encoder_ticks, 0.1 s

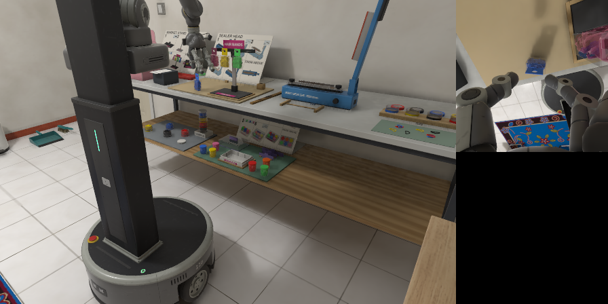R joints -25 31 -14 117 15 31 100, 553 121 918, 11 8 -99, -42 -90 -12, 44, tips 0 -35 176, 30 127 155, 0 32 178, -30 126 155. Torso joints 801. Base. Camera -726 -960 1211, 74 51 -43, 56 -83 -2
1769,2399,1883,3383,2218,2405,3181,44,0,-35,176,30,127,155,0,32,178,-30,126,155,801,0,0,2048

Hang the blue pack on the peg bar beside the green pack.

1779,2404,1894,3389,2230,2386,3170,44,0,-35,176,30,127,155,0,32,178,-30,126,155,801,0,0,2048
